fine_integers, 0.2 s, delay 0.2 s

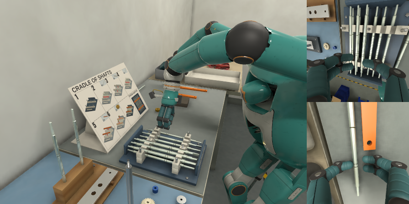R 265 -729 0, 0 -3 -100, 51 86 -2, 20, tips 0 -19 130, 12 17 130, -12 18 130. L 505 21 132, 16 27 -95, -49 -81 -31, 18, tips 0 18 129, 12 -17 131, -12 -17 130. Base. Camera 652 652 554, -14 -89 -43, -99 15 1
26492,-72884,-38,8374,30225,-407,1962,0,-1901,12954,1151,1732,13038,-1152,1811,13030,50473,2060,13204,-27298,7590,-1224,1850,0,1841,12940,1151,-1745,13059,-1152,-1692,13049,0,0,0

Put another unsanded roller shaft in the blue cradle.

26581,-72910,-121,8359,30181,-365,916,0,-1467,12957,1152,1228,13029,-1151,1310,13030,50474,2050,13200,-27296,7590,-1221,1863,0,1862,12946,1151,-1757,13051,-1151,-1707,13046,18,6,-2
